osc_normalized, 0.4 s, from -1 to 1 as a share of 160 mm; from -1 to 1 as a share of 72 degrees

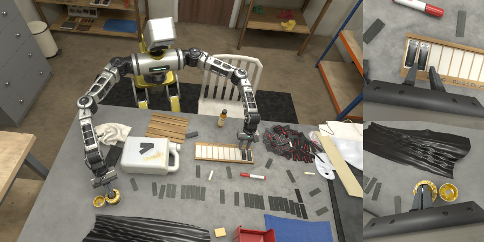R 692 -352 783, 58 14 -80, 24 -97 0, 1. L 583 394 741, 28 -10 -95, -33 -95 0, 30. Base. Camera 1090 -158 1848, -56 18 -81, 25 97 4

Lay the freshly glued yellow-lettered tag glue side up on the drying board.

[0.001, 0.000, 0.017, 0.000, 0.000, 0.000, 1.00, -0.326, -0.450, 0.049, -0.009, -0.003, -0.264, 0.46, 0.000, 0.000, 0.000]
